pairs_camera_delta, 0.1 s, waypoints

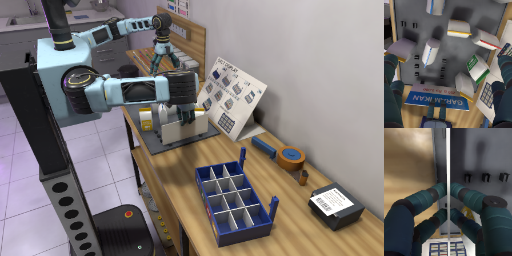R -29 -28 1174, -1 79 61, -44 -56 71, 0, tips 19 -6 131, 19 7 131, -19 7 131, -19 -6 131. L -130 -285 1257, 1 82 57, 83 -32 45, 112, tips 19 66 131, 19 -66 131, -19 -66 131, -19 66 131. Base. Camera 768, -1 -82 -57

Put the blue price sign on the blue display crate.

R: position x=-1 y=-52 z=-36 rotation rx=+0.0 ry=-0.1 rz=-0.3 thumb thumb_x=+0 thumb_y=+25 thumb_z=-16 index index_x=+0 index_y=-36 index_z=-27 middle middle_x=+0 middle_y=-36 middle_z=-27 ring ring_x=+0 ring_y=+33 ring_z=-26 | L: position x=+0 y=+0 z=+0 rotation rx=+0.1 ry=+0.0 rz=+0.0 index index_x=+0 index_y=+0 index_z=+0 | base forward=+0 left=+1 turn_left=+0.0
